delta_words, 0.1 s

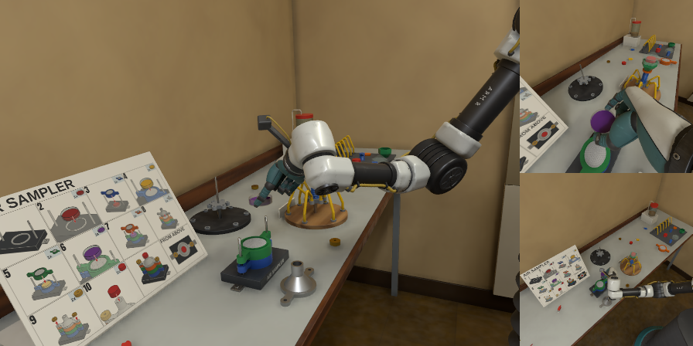R -16 299 839, -60 79 13, 21 0 98, 32, tips 16 13 124, 15 77 125, 6 45 63, -10 43 56, -22 41 51. Base. Camera 461, -2 28 96, 100 7 0

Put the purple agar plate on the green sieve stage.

R left 4 down 27 near 39 cw 5 tipleft 1 close 15t500515498i502485498m500500500r500500500l501499501 B500500500
